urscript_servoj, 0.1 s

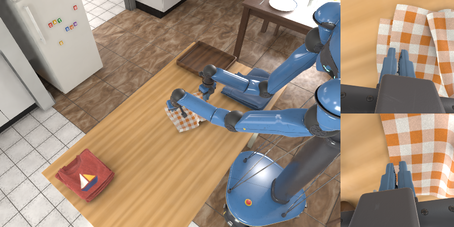R joints -3 14 93 0 -107 -140, 520 -196 41, 1 0 -100, 60 80 0, 8. L joints -20 42 46 12 -70 -34, 684 -51 51, 23 -29 -93, -79 -62 0, 8. Torso joints 703. Base. Camera 396 805 1213, 20 -56 -80, -95 -31 -2
servoj([-0.0446, 0.2491, 1.6265, 0.0017, -1.8697, -2.4473]) # right
rq_move(233) # right
servoj([-0.3488, 0.7386, 0.8034, 0.2124, -1.2181, -0.6007]) # left
rq_move(233) # left
set_torso([0.703])
set_base([0.000, 0.000, 0.0000])

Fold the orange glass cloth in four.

servoj([-0.0456, 0.2397, 1.5947, 0.0026, -1.8295, -2.4457]) # right
rq_move(230) # right
servoj([-0.3499, 0.7812, 0.6645, 0.2203, -1.1204, -0.6231]) # left
rq_move(230) # left
set_base([0.000, 0.000, 0.0004])
